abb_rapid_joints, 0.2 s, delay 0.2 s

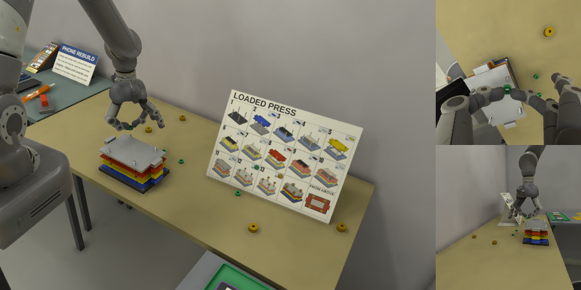R joints -18 36 -12 115 4 35 19, 543 69 139, 1 0 -100, 86 -50 1, 10, tips 0 -19 159, 30 95 176, 0 13 160, -30 95 176. Torso joints 856. Base. Camera -243 -576 794, 75 31 -58, 43 -90 7
MoveAbsJ [-18.2,35.6,-11.6,114.9,4.0,34.9,18.8], vmax, fine, tool0;
g_MoveTo 9.5;
Set_thumb [0.0,-19.4,158.5];
Set_index [30.3,95.0,176.3];
Set_middle [0.0,13.5,160.5];
Set_ring [-30.3,95.1,175.8];
Set_torso [855.8];
Set_base [0.0,0.0,0.0];

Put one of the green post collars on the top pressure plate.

MoveAbsJ [-18.2,36.0,-11.6,114.8,4.1,34.6,18.9], vmax, fine, tool0;
g_MoveTo 0.0;
Set_thumb [0.0,-9.6,153.2];
Set_index [30.3,94.9,176.3];
Set_middle [0.0,-1.5,152.3];
Set_ring [-30.3,95.0,175.9];
